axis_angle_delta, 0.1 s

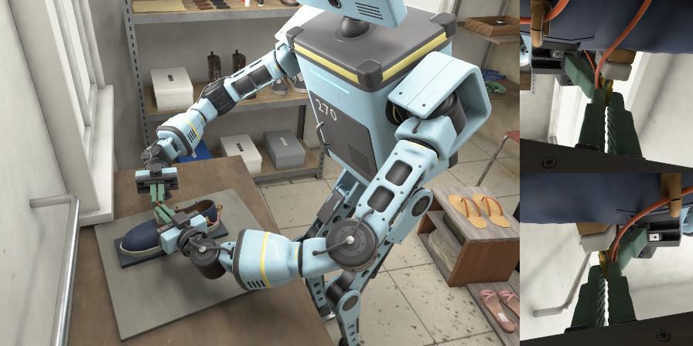R 599 -74 136, 25 97 0, -97 25 0, 5. L 600 -32 135, 24 -97 2, 97 24 -1, 5. Base. Camera 748 771 784, -39 -73 -56, -89 45 2

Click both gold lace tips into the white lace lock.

right position: 0.0 0.0 -0.3; gripper: 0.0
left position: 0.0 0.0 -0.3; gripper: 0.0
